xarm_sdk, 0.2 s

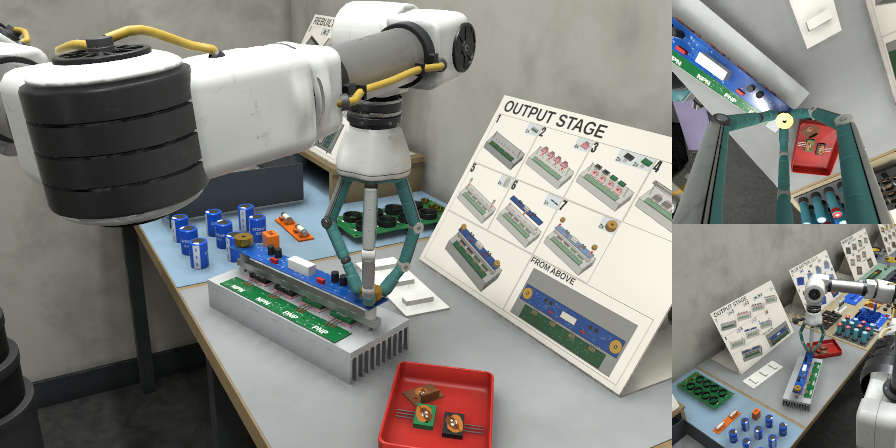R 400 -449 879, 0 0 -100, 30 -95 -1, 21, tips 0 -17 199, 16 9 199, -14 8 199. Base. Camera -59 -1003 1246, 55 75 -36, 80 -59 0
arm.set_servo_cartesian([399.9, -449.1, 879.4, -179.7, 0.2, 17.6])
arm.set_gripper_position(103)
arm.move_thumb(0.0, -16.6, 199.0)
arm.move_index(16.0, 8.5, 198.9)
arm.move_middle(-14.2, 8.0, 199.3)
base.move(0.0, 0.0, 0.0)

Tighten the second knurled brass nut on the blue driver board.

arm.set_servo_cartesian([400.9, -450.3, 879.9, -180.0, -0.1, -19.4])
arm.set_gripper_position(29)
arm.move_thumb(0.0, -5.7, 195.0)
arm.move_index(-1.5, 3.1, 193.0)
arm.move_middle(2.1, 0.4, 193.3)
base.move(0.0, -0.1, 0.0)
